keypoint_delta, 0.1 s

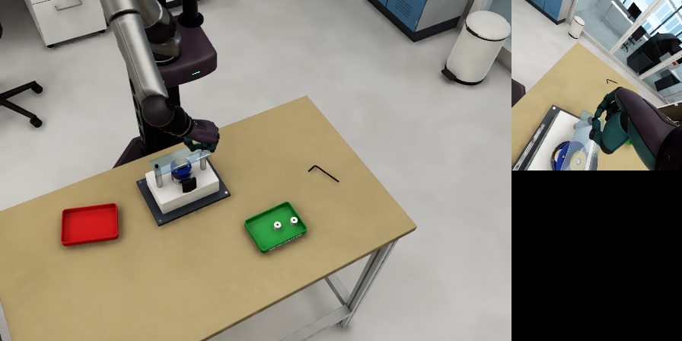R -86 1097 886, 0 100 -1, 92 1 40, 0, tips 17 36 106, 19 55 109, 7 45 63, -11 43 56, -22 42 51. Base. Camera 1255, 4 80 60, 100 -5 0

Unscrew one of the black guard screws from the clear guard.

R498502501507499487494499514t501509495i502489494m500500501r500500500l500500500 B500500500
